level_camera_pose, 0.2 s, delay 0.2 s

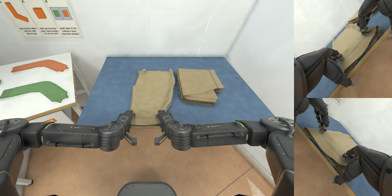R 66 516 284, -6 97 24, -25 -25 94, 66, tips 13 1 104, 17 79 107, 3 78 105, -11 79 102, -24 80 90. L -80 516 282, 6 97 24, -23 25 -94, 66, tips 13 0 104, 18 -78 105, 3 -79 105, -11 -79 103, -23 -79 90. Base. Head 0 49. Camera 539, 0 75 66, 100 0 0
R517629321494597524475475594066t500500500i500500500m500500500r500500500l500500500 L480629321506597524477525406066t500500500i500500500m500500500r500500500l500500500 B500500500 E500500

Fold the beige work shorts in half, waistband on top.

R517630321494597524475475594051t500518500i500499501m500495500r500498500l501498501 L480630321506597524477525406065l500499500
